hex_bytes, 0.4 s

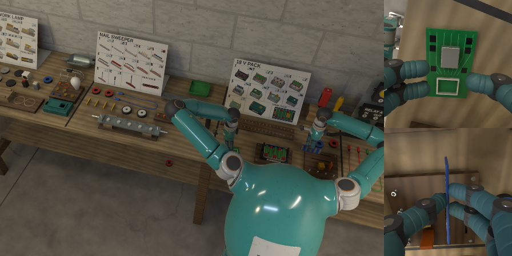R 681 1383 1089, 4 100 1, 23 -1 97, 0, tips 0 -9 145, 12 8 146, -12 7 147. L 262 1427 1102, 1 100 0, -5 0 100, 33, tips 0 25 129, 12 -25 131, -12 -25 130. Base. Camera 1485, 5 76 65, 100 -6 0

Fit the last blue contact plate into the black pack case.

D1259F7557C375C7FCFFF800800800800800800800800800800800800800800800BD5800800800800800800800800800800800800
